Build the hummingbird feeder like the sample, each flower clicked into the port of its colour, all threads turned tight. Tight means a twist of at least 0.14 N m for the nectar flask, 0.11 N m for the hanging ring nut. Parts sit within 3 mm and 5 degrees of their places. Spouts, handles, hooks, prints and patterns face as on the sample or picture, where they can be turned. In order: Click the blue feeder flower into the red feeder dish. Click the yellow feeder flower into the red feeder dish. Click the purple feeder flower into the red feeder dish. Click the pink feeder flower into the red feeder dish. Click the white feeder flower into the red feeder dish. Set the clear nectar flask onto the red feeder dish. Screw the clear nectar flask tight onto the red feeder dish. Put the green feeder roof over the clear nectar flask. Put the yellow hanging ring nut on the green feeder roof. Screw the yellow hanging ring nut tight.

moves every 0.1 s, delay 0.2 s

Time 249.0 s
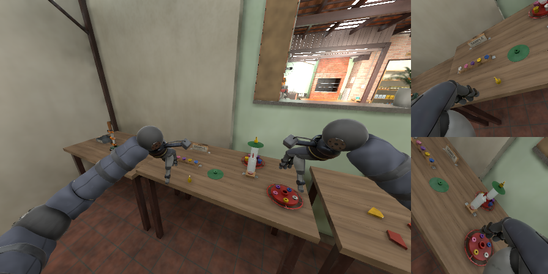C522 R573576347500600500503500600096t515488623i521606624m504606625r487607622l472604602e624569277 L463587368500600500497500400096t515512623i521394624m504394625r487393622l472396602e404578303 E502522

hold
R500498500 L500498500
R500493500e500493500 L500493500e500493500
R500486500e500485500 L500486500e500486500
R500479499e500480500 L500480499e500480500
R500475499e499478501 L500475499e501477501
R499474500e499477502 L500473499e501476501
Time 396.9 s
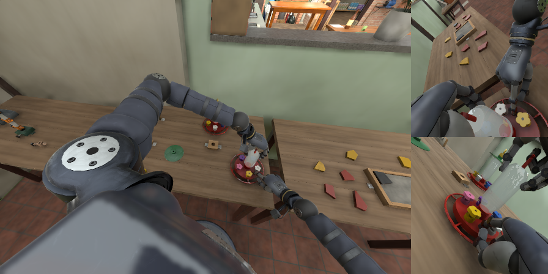C552 R571673311488595528466469589000t533578594i529610621m505540564r490538558l478537554e608604207 L556639334500600500401500516045t515483624i524424625m506423625r490460558l479460552e459564354 E541552

L501501501500536500500e512527494
L501501501499542500500
L501501501499540500500
L501501501500532500500
Ri498482504 L501501501500519500500
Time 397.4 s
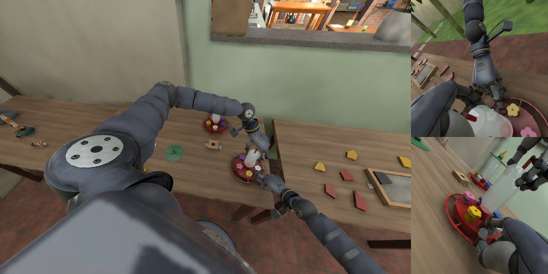C552 R571673311488595528466469589000t533578594i528610621m505540564r490538558l478537554e609604207 L556639334500600500431500572045t515483624i524424625m506423625r490458556l478458551e466571352 E541552

L501501501500508500500
hold
hold
L501501501500506501500
Ri499483505 L501501501500512500500
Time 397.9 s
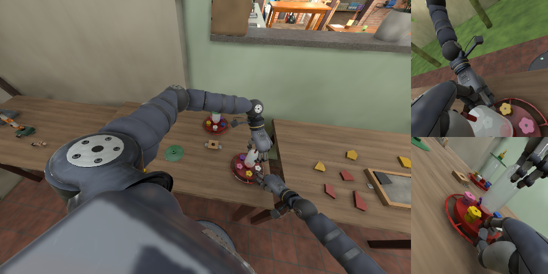C552 R571673311488595528466469589000t533578594i528609621m505540564r490538558l478537554e609604207 L556639334501600500457500590045t515484624i524424625m506423625r490458556l478458551e473573350 E541552

L501501501500519500500
L501501501500525500500e525497495
L501501501500528500500
L501501501500528500500
L501501501500528501500
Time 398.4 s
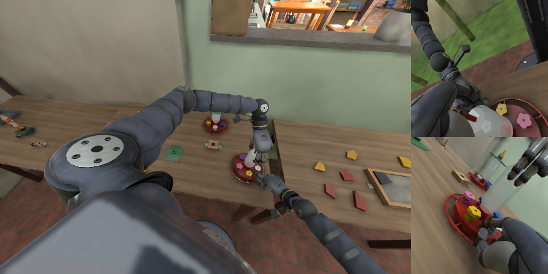C552 R571673311488595528466469589000t533578594i529610621m505540564r490538558l478537554e609604207 L556639334500600500483500598045t515484624i524424625m506423625r490458556l478458551e481573349 E541552

L501501501500528501500t499482497m500508498r499499499
Ri498483504 L501501501500529500500
L500501500500527500500t497482496e522495491
L500501500500519500500
L500501501500510500500t495482497i500508499
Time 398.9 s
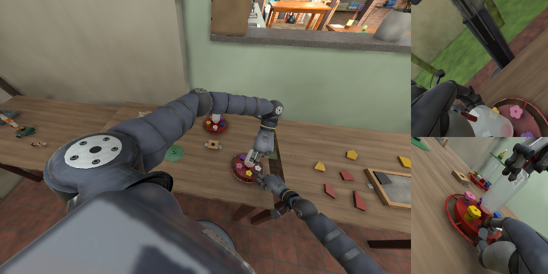C552 R571673311488595528466469589000t533578594i529610621m505540564r490538558l478537554e608604207 L556639335500600500534500594045t518484624i523424625m506424625r490457556l478458551e494572344 E541552

Ri497483505 L499501501500506500500
L499501501500505501500
L499501501500505501500
L500501501500505500500t494481497m501506499
Ri496483504
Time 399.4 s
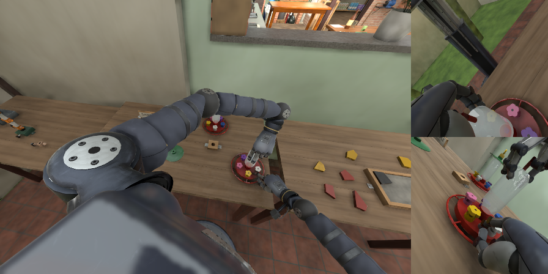C552 R570673311488595528466469589000t533578594i530610621m505540564r490538558l478537554e608604208 L556639334500600500553500585045t517485624i524425625m505425625r489457556l478458551e499571342 E541552

hold
Lt493481496i500507499
Ri495484504
hold
Lt495486498i500505499m501505499
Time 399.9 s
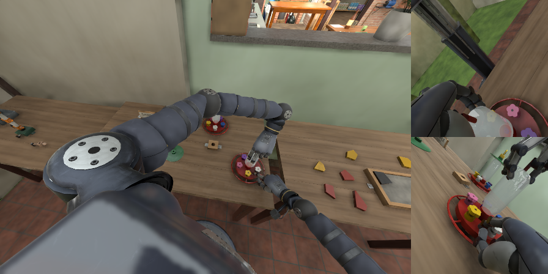C552 R570673311488595528465469589000t533578594i530609621m505540564r490538558l478537554e608604208 L556639335500600500556500583045t516485625i524425625m505425626r489457556l478458551e500571342 E541552

Lt499495500i500501500m500502500
L500501499t500501500i500499500m500499500
Lt500502500i500497500m500498500
Ri496485505 Lt500502500i500496500m500496500
L501500501t500502500i500495500m500495500
L501500501500498500500t499505500i500492500m500492500r500502504l500502504
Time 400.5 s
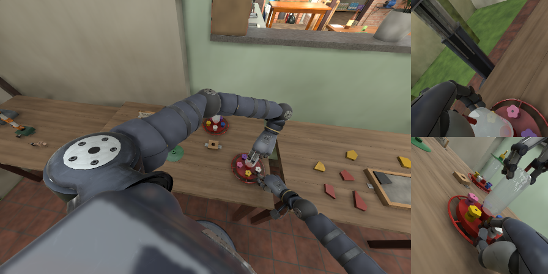C552 R570673311488595528465469589000t533578594i529609621m505540564r490538558l478537554e609604208 L556639334500600500557500582049t516488625i524424625m505424626r489457556l478458551e500571342 E541552

L501500502500489500500m501494500r500501504l500501503
Ri496485504 L501501502500478500500r500502507l501502505
Ri496485504 L501501502500465500500t499499500l501500503e472502513
L501501502500454500500r500500504l500500503
Ri496485504 L500501502499449500500r500500502l500500502
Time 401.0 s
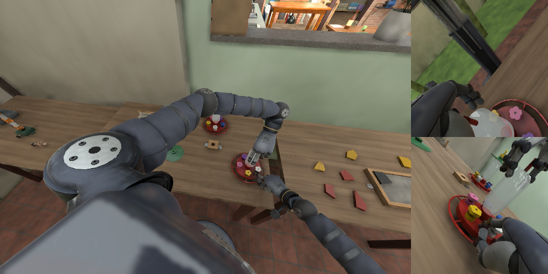C552 R570673311488595528465469589000t533578594i529610622m505540564r490538558l478537554e609604208 L556639334500600501537499593064t516494625i524415625m506415626r490460562l478460556e493572345 E541552

L500501502499448500500r500500502e450501514
L501501502500448500500l501500501
L501501501500449499500l501500501
Ri497485504 L501501500499458499500r500500501e464494506
L501499501499469499500
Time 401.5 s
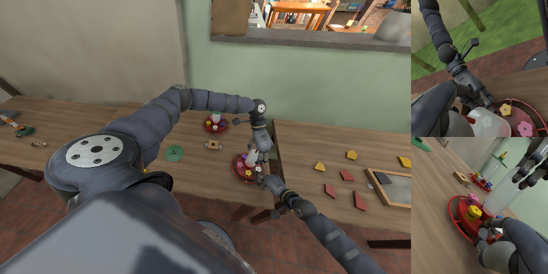C552 R570673311488595528465469589000t533578594i528610621m505540564r490538558l478537554e609604208 L556639334499600501455499589063t515492625i524415625m506415626r490460565l478460558e474572351 E541552

L502494502500476499500
L501489501500480500500
L501483501500481500500
L501479501500481500500
Ri497485504 L501474501499481500500e491480503
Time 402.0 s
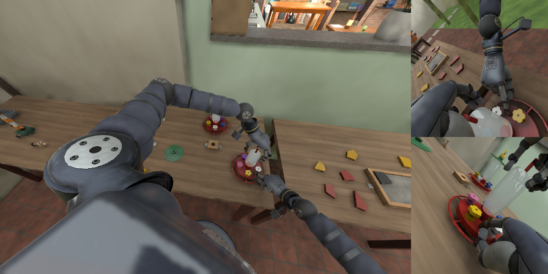C552 R570673311488595528465469589000t533578594i528610621m505540564r490538558l478537554e609604208 L556635334500600500412500547063t515492625i524415625m506415626r490460566l479460559e459566353 E541552

R503511499 L498472502499481500500t500498500i500504500m500504500
R502508502 L485472506500481500500t500490500i500512500m500512500
R500503504 L469476509500482501500i500512500m500512500
R498499507 L457485512499482501500t500490500i500505500m500506500
R497496507 L450496513499482500500t500500499i500501500m500502500
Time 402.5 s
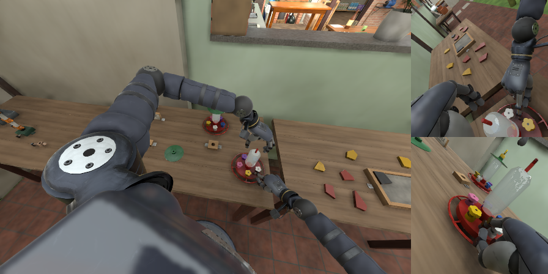C552 R570673312488595528465470589000t533578594i528608622m505540564r490538558l478537554e608605208 L551620335500600501401500513049t515487625i524423626m506423626r490460566l479460559e448557354 E541552

R500491503i498490502 L448506512500481500500t500496499i499504500m500504499r500500499
R503486498 L450512512500481500500i500503500m500502500r501500500
R504483495i501503500 L451518511499481501500m500503499
R504484495i502513497 L452522510499481501500t501490499i500505499m500505499r500500498l500500498
R502491497i503514496 L453525510500482501500t500499500i500501500m500501500r499500500l500501501
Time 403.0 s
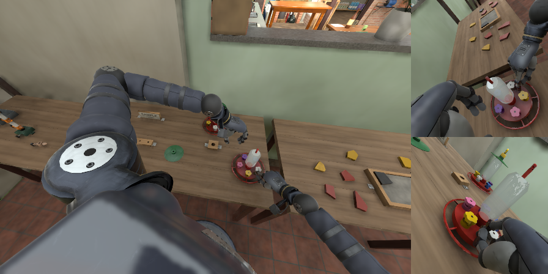C552 R570668312490596525465474590000t533578594i526593625m505540564r490538558l478537554e608605207 L527620340501600500402501482036t515480624i524429625m506429625r490460566l479460559e425557345 E541552

R500497499i502510497 L454527511500482500500i500499500m500498500
L455529511500481500500r500500501
L456530510500481501500m500498500
L457530509500481501500
L456530510500481500500
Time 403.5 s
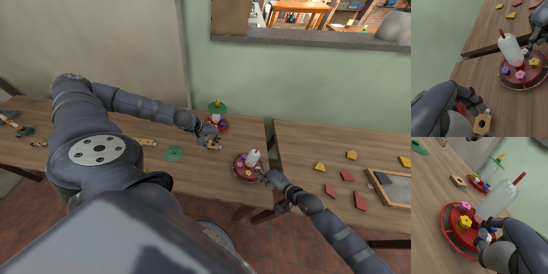C552 R570664311490597524465474590000t533578594i529609622m505540564r490538558l478537554e609603205 L502634346500600500414500449033t515477624i524429625m506429625r490460566l479461560e406555333 E541552

L456530511501481500500
L455529510501482500500
L454527511500481500500
L454525511500481500500
L455522511500482500500
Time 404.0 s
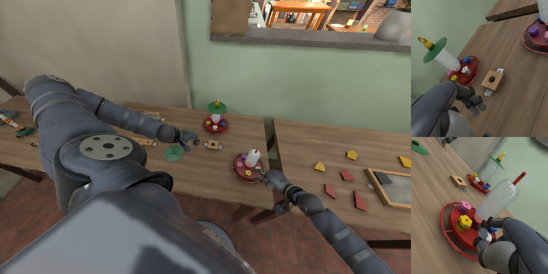C552 R570664311490597524465474590000t533578594i529610622m505540564r490538558l478537554e609603206 L478650351500600500437500423034t515478624i524429625m506429625r490460566l479461560e398552326 E541552

Re500501500 L457518510500483500500e494498492
L466512507500487500500
L477506505500491500500
L488503502500495501500
L497501501
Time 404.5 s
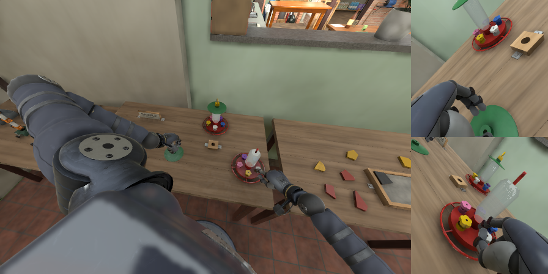C552 R570664311490597524465474590000t533578594i529610622m505540564r490538558l478537554e609603206 L454660356501600500465500406034t515478624i524429625m506429625r490460566l479461560e395550322 E541552

hold
hold
hold
hold
L500499499
L499499499
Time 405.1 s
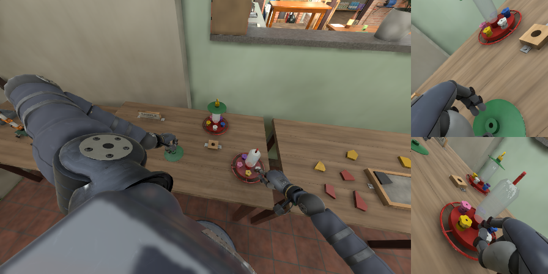C552 R570664311490597524465474590000t533578594i529610622m505540564r490538558l478537554e609603206 L452661357500600500468500405034t515478624i524429625m506429625r490460566l479461560e395550322 E541552

L499499499
hold
hold
hold
L500510501
L500519502t500497500i500504500m500503500
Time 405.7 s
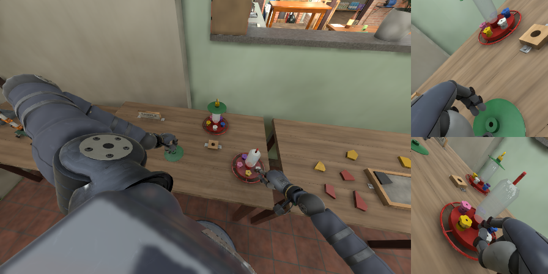C552 R570664311490597524465474590000t533578594i529610622m505540564r490538558l478537554e609603206 L452661356500600500468500405034t515478624i524429625m506429625r490460566l479461560e395549321 E541552

L501521502t500496500i500505500m500504500
L500517501i500505500m500504500
L500510499t500497500i500505500m500504500
Lt500497500i500505500m500504500
Li500505500m500504500
